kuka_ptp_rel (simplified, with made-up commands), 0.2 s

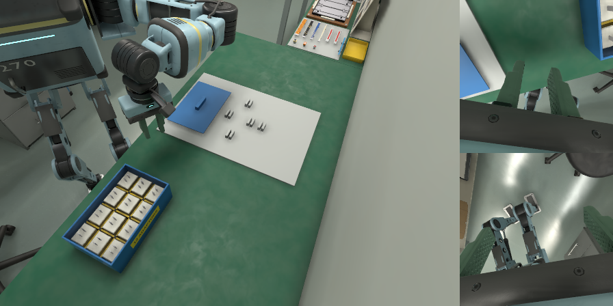R joints 153 75 -77 141 -51 109 -92, 280 -298 258, 0 0 -100, -26 -97 0, 110. L joints 123 53 -79 116 -87 99 72, 471 241 131, 2 -1 -100, 14 -99 1, 30. Torso joints 311. Base. Camera 965 197 682, -51 29 -81, 43 90 5

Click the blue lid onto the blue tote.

R: PTP_REL {A1 0.02, A2 -0.05, A3 0.01, A4 0.01, A5 0.03, A6 -0.01, A7 0.06}
L: PTP_REL {A1 -0.76, A2 5.67, A3 1.02, A4 4.20, A5 0.93, A6 0.27, A7 -9.77}
